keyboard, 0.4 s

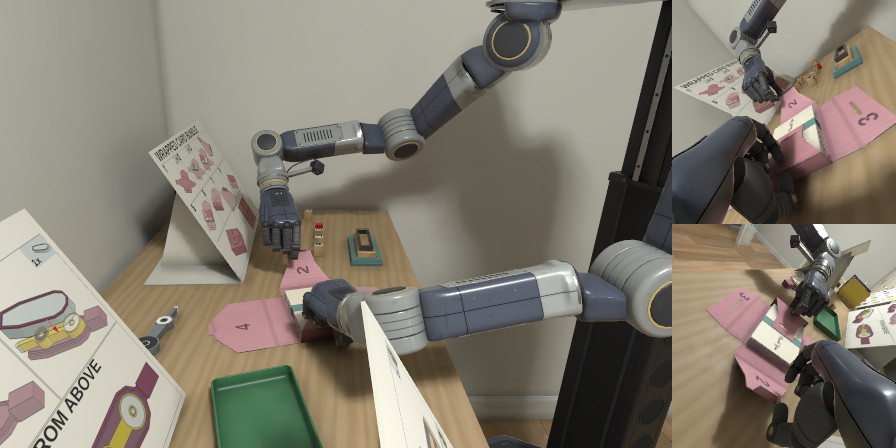R -85 384 831, 4 99 -10, 30 -11 -95, 15, tips 17 26 105, 17 68 108, 6 44 74, -10 41 66, -21 39 59. L 1 414 627, -20 89 41, 39 46 -80, 5, tips 17 -33 105, 18 -62 105, 7 -44 66, -10 -40 60, -22 -40 54. Base. Camera 430, 1 35 94, 100 -2 0

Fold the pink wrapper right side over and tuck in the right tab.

R> a5 f8 w16 k6 l2 z2 thumb -1 -6 2 index -1 3 0
